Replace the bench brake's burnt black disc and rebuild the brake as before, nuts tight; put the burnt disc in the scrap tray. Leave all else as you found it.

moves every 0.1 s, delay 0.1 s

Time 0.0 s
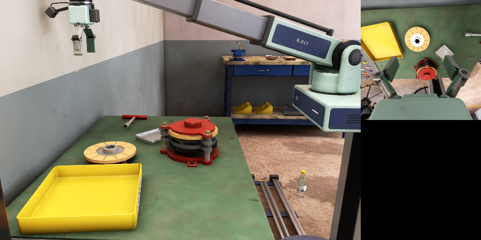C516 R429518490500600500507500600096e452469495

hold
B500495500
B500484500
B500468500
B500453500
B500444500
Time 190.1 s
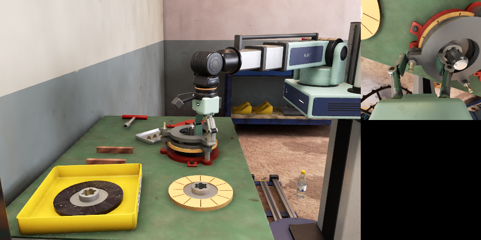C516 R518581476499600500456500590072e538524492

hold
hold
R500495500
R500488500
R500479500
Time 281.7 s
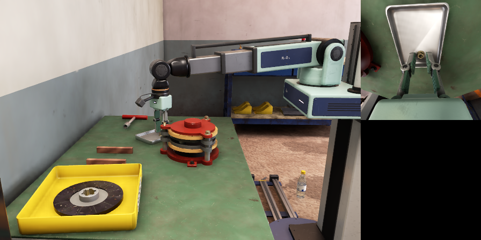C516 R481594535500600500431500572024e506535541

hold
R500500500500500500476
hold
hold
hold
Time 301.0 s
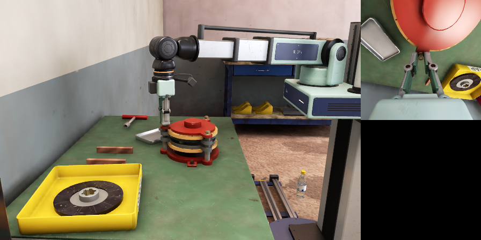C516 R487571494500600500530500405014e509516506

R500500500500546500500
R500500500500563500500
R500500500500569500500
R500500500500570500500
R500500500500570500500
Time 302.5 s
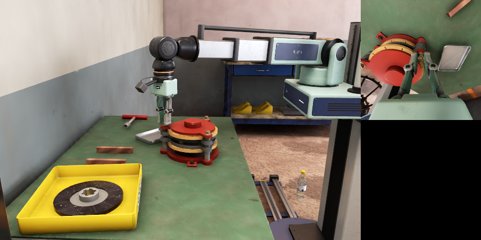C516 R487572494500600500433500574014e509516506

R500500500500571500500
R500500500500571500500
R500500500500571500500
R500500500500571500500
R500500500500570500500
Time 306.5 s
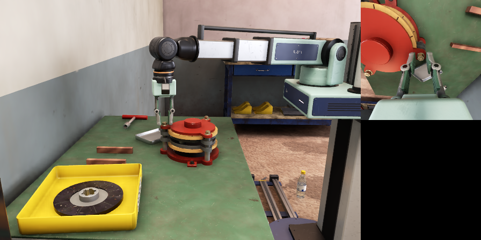C516 R487572494500600500403500476024e509516506

R500500500500430500500
R500500500500430500500
R500500500500429500500
R500500500500431500500
R500500500500443500500
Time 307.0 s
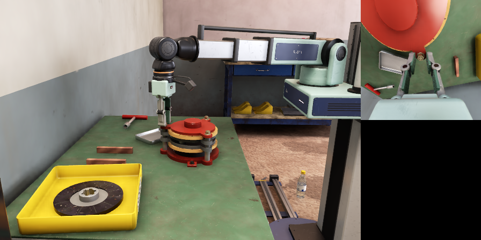C516 R487572494500600500472500404024e509516506

R500500500500459500500
R500500500500477500500
hold
hold
hold
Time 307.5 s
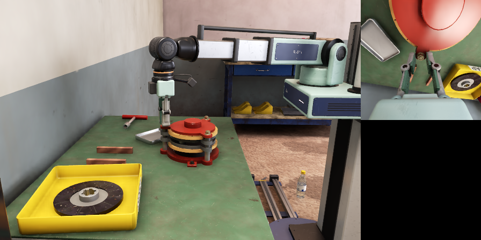C516 R487572494500600500529500404024e509516506

hold
R500500500500500500476
hold
hold
hold
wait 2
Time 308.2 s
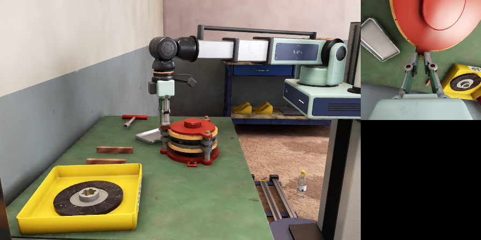C516 R486572494500600500530500404013e509516506

R500500500500512500500
R500500500500534500500
R500500500500555500500
R500500500500567500500
R500500500500570500500
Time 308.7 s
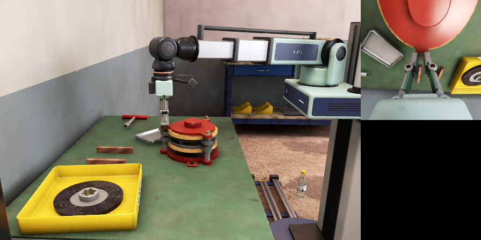C516 R486572494500600500499500400012e509516506

R500500500500571500500
R500500499500571500500
R500500499500571500500
R500500499500570500500
R500500499500570500500
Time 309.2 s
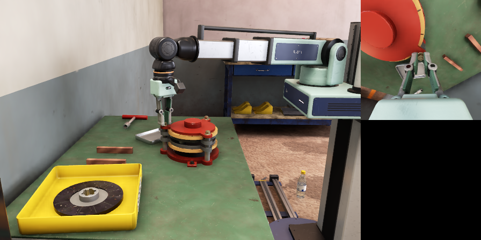C516 R487572495500600500413500451012e509516506

R500500500500570500500
R500500500500571500500
R500500499500571500500
R500500499500571500500
R500500499500570500500
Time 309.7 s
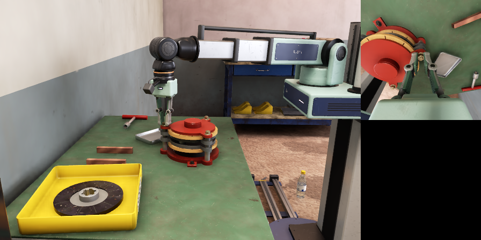C516 R487572495500600500413500550012e509516506

R500500499500570500500
R500500500500571500500
R500500500500571500500
R500500500500571500500
R500500500500570500500
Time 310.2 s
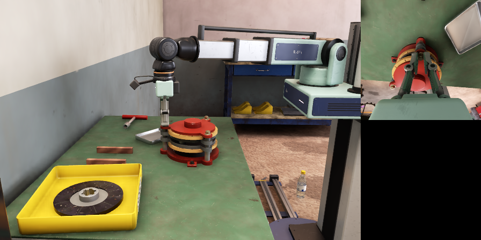C516 R487572494500600500510500600012e509516506

R500500500500571500500
R500500500500571500500
R500500500500567500500
R500500500500559500500
R500500500500548500500
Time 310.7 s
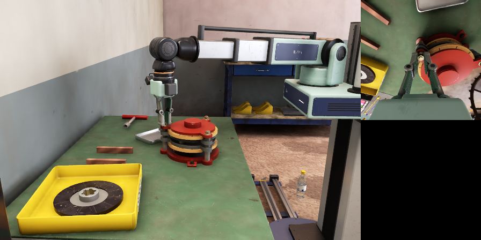C516 R487572494500600500590500543012e509516506

R500500500500537500500
R500500500500529500500
R500500500500525500500
R500500500500520500500
R500500500500513500500
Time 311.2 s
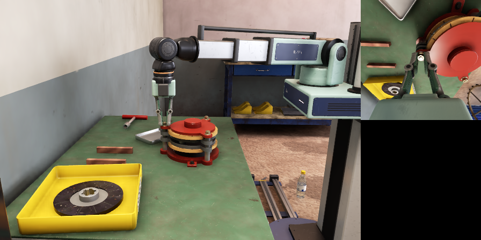C516 R487572494500600500600500498013e509516506

hold
hold
hold
R500500500500501500511
hold
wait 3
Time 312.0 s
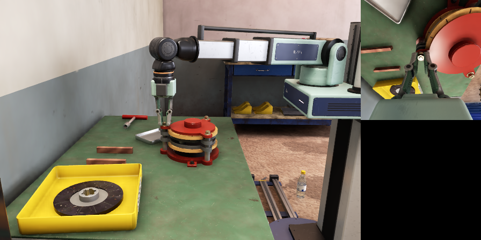C516 R487572494500600500599500487013e509516506

hold
hold
hold
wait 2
R500492500500500500516
R500483500
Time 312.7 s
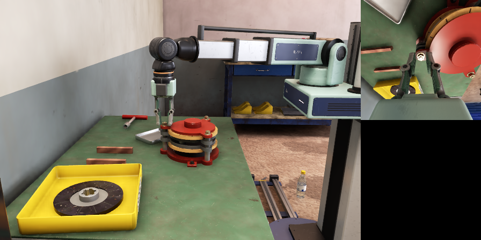C516 R487572494500600500599500486024e509516506

R500469500
R500459500
R500452500
R500452500
R500460500
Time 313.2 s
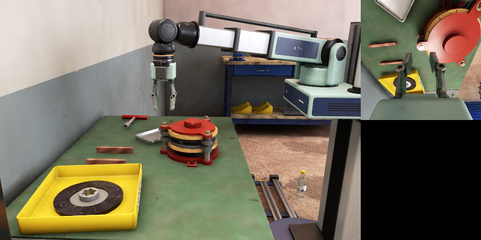C516 R487557494500600500599500486040e509505506

R500471500
R500484500
hold
hold
hold
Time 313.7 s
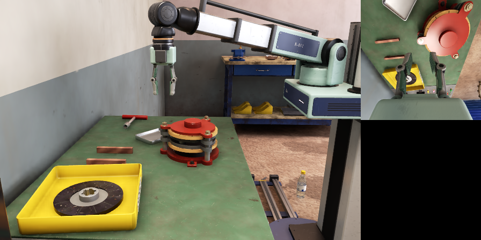C516 R487547494500600500599500486040e508495505

hold
hold
hold
hold
hold
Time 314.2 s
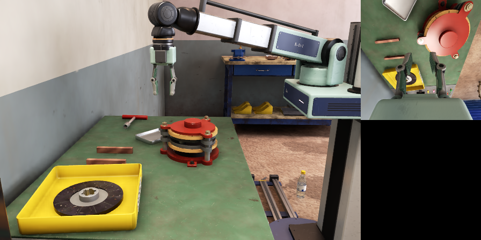C516 R487547494500600500599500486040e508495505

hold
hold
hold
hold
hold
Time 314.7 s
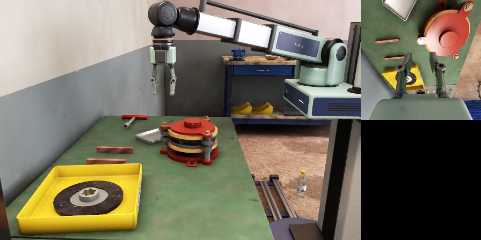C516 R487547494500600500599500486040e508495505

done
